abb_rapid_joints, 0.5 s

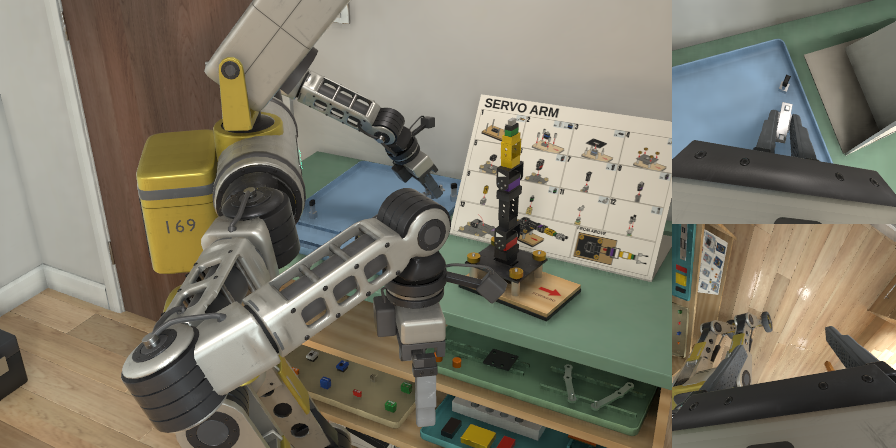R joints 97 110 -74 134 -76 108 -155, 220 -409 249, 0 0 -100, 0 -100 0, 110. L joints 97 92 -125 107 -129 41 56, 411 504 49, 50 19 -85, 35 -94 0, 18. Torso joints 414. Base. Camera 94 -1193 876, 5 88 -46, 99 -9 -6
T_ROB_R: MoveAbsJ [97.3,110.1,-73.9,133.6,-75.5,108.3,-154.5], vmax, fine, tool0;
T_ROB_R: g_MoveTo 110.0;
T_ROB_L: MoveAbsJ [96.8,92.3,-124.8,106.8,-128.7,40.5,55.8], vmax, fine, tool0;
T_ROB_L: g_MoveTo 17.7;
Set_torso [414.4];
Set_base [0.0,0.0,0.0];

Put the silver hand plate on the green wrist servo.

T_ROB_L: MoveAbsJ [103.5,98.3,-107.8,114.0,-114.6,62.1,42.6], vmax, fine, tool0;
T_ROB_L: g_MoveTo 8.0;
